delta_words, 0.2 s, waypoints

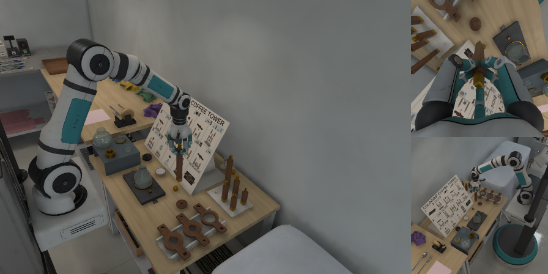R -74 726 1012, 0 100 0, -58 0 82, 16, tips 0 -18 145, 16 -5 145, 7 13 144, -7 13 144, -15 -5 145. Base. Camera 1012, 3 54 84, 100 -6 0

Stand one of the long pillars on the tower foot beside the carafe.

R left 50 up 14 away 9 tipaway 0 close 15t500527481i465511471m493471480r506470479l533510473 B500500500
